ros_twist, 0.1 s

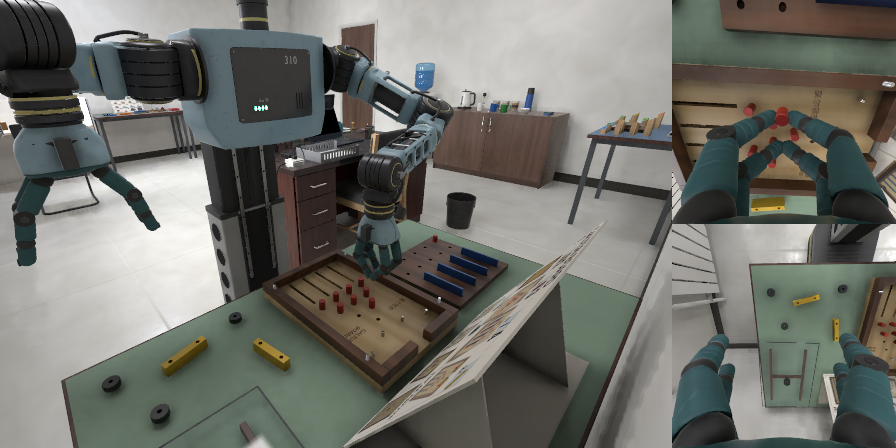R 290 -410 1079, 0 0 -100, 0 100 0, 112, tips 19 -66 131, 19 66 131, -19 66 131, -19 -66 131. L 388 39 866, -1 1 -100, 100 5 -1, 8, tips 18 10 130, 19 -14 131, -19 -7 128, -19 4 128. Base. Camera 786 -434 1256, -68 61 -41, 67 74 -2

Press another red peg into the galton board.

right_twist: {linear: {x: 0.000, y: 0.000, z: 0.000}, angular: {x: 0.00, y: 0.00, z: 0.00}}
right_gripper: {position: 0.112}
right_thumb: {thumb_x: 0.000, thumb_y: 0.000, thumb_z: 0.000}
right_index: {index_x: 0.000, index_y: 0.000, index_z: 0.000}
right_middle: {middle_x: 0.000, middle_y: 0.000, middle_z: 0.000}
right_ring: {ring_x: 0.000, ring_y: 0.000, ring_z: 0.000}
left_twist: {linear: {x: 0.040, y: -0.187, z: -0.027}, angular: {x: 0.00, y: 0.00, z: 0.00}}
left_gripper: {position: 0.000}
left_thumb: {thumb_x: 0.000, thumb_y: 0.000, thumb_z: 0.000}
left_index: {index_x: 0.000, index_y: 0.000, index_z: 0.000}
left_middle: {middle_x: 0.000, middle_y: 0.000, middle_z: 0.000}
left_ring: {ring_x: 0.000, ring_y: 0.000, ring_z: 0.000}
cmd_vel: {linear: {x: 0.000, y: 0.000}, angular: {z: 0.00}}
